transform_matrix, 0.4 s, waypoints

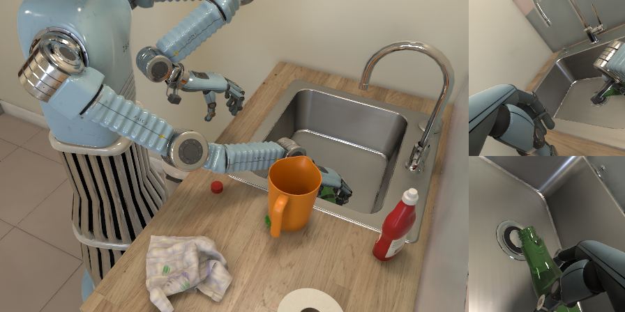R 647 6 783, -8 -24 -97, 89 42 -18, 39, tips 17 64 127, 25 119 128, 6 121 127, -12 121 123, -28 117 106. L 333 60 1034, 0 0 -100, -83 -56 0, 57, tips 16 -53 128, 25 -126 127, 7 -126 127, -12 -127 122, -28 -129 106. Camera 489 -832 1730, -9 72 -69, 99 14 1
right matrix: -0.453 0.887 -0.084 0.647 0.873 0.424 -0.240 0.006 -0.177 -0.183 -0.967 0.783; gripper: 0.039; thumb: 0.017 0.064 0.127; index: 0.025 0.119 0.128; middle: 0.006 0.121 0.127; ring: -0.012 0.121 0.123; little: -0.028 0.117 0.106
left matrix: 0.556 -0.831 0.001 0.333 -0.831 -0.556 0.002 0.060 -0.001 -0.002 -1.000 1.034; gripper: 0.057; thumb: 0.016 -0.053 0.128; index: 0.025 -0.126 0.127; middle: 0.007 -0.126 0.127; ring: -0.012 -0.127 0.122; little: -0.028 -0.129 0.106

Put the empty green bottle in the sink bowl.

right matrix: -0.454 0.888 -0.077 0.648 0.873 0.426 -0.240 0.007 -0.180 -0.176 -0.968 0.778; gripper: 0.025; thumb: 0.017 0.076 0.125; index: 0.024 0.108 0.126; middle: 0.006 0.112 0.126; ring: -0.012 0.118 0.122; little: -0.028 0.118 0.106
left matrix: 0.556 -0.831 0.001 0.333 -0.831 -0.556 0.001 0.060 -0.001 -0.001 -1.000 1.034; thumb: 0.016 -0.051 0.128; middle: 0.007 -0.127 0.127; little: -0.028 -0.130 0.106
